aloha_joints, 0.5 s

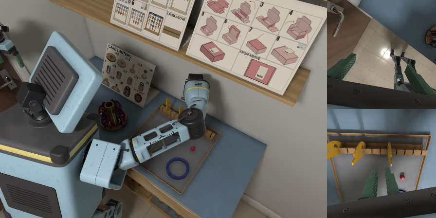R joints 128 55 -122 72 -74 78 18, 551 -473 196, 1 2 -100, -11 -99 -2, 18. L joints 167 66 -114 100 -63 115 -145, 377 414 463, 0 1 -100, 0 -100 -1, 110. Torso joints 463. Base. Camera -287 -538 1157, 63 17 -76, 26 -97 0
[2.910, 1.160, -1.987, 1.746, -1.102, 2.015, -2.533, 1.00, 2.241, 0.968, -2.121, 1.256, -1.290, 1.362, 0.315, 0.16, 0.463, 0.000, 0.000, 0.000]

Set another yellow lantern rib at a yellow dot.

[2.910, 1.160, -1.987, 1.746, -1.102, 2.015, -2.532, 1.00, 2.188, 0.940, -2.130, 1.133, -1.280, 1.350, 0.475, 0.16, 0.463, 0.000, 0.000, 0.000]
